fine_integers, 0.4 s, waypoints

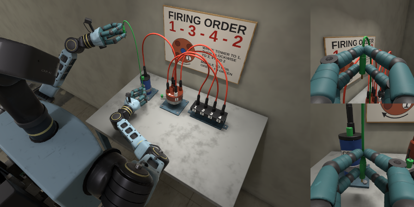R 557 135 87, 99 10 0, 10 -99 0, 0, tips 18 -6 132, 19 10 132, -19 11 131, -19 -11 131. L 552 194 424, 63 -75 21, -77 -64 2, 0, tips 19 9 130, 19 -4 130, -19 -11 131, -19 12 131. Base. Camera -8 -402 799, 54 44 -72, 57 -82 -7
55745,13516,8735,-21659,-1177,-21729,0,1831,-626,13230,1857,959,13194,-1857,1122,13101,-1857,-1063,13094,55201,19407,42440,14898,-6737,18313,0,1898,874,13017,1857,-440,13028,-1857,-1147,13110,-1857,1244,13118,0,0,0

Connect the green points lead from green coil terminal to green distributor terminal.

57268,10351,10082,-22331,351,-22637,0,1830,1359,12136,1857,-1772,11649,-1857,-1386,11752,-1857,1378,11743,56729,18305,35064,15325,-6235,18861,0,1899,673,12921,1857,-105,12886,-1857,-567,12873,-1857,669,12898,-9,4,1
